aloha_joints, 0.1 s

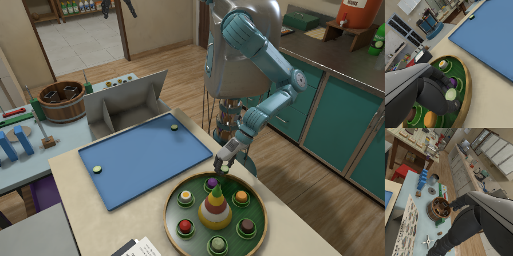R joints 106 2 -66 80 60 -106 69, 504 35 479, 0 0 -100, 100 0 0, 96, tips 15 -12 123, 21 106 124, 4 106 125. L joints -47 -1 59 126 50 -56 -13, 103 514 70, 0 -1 -100, -83 -56 0, 27, tips 15 -26 124, 22 -68 125, 4 -68 125. Torso joints 376. Base. Camera 240 1146 813, -2 -76 -65, -100 3 0
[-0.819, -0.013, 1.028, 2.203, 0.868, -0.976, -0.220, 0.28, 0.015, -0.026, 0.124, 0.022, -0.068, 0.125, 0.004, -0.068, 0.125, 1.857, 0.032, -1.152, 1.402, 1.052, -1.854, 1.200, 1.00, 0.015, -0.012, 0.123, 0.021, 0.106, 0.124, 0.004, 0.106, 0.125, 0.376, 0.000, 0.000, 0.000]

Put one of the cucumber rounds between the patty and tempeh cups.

[-0.777, -0.020, 1.080, 2.180, 0.766, -1.000, -0.072, 0.13, 0.016, -0.035, 0.122, 0.021, -0.061, 0.123, 0.004, -0.065, 0.124, 1.860, 0.031, -1.151, 1.400, 1.053, -1.855, 1.199, 1.00, 0.015, -0.012, 0.123, 0.021, 0.106, 0.124, 0.004, 0.106, 0.125, 0.375, 0.000, 0.000, 0.000]
